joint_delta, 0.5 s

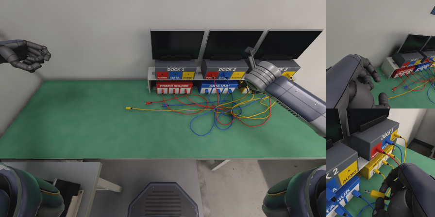R joints 65 78 -87 102 34 -85 119, 555 -373 967, 45 13 -88, 27 -96 0, 1, tips 17 35 106, 18 58 108, 6 45 63, -10 43 56, -22 42 51. L joints 66 72 -35 61 107 -103 9, 479 385 1140, -16 -81 -56, -98 19 0, 12, tips 18 -28 107, 17 -66 108, 6 -43 74, -10 -40 66, -21 -39 59. Torso joints 556. Base. Head 0 54. Camera 106 1 1407, 59 0 -81, 0 -100 0

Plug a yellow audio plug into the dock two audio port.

R377496509336472447594499t501512493i502488493m500499501r500500500l500500500 L500501501501501500501500t500500501i500500500m500500500r500500500l500500499 T499 B500500500 E499499
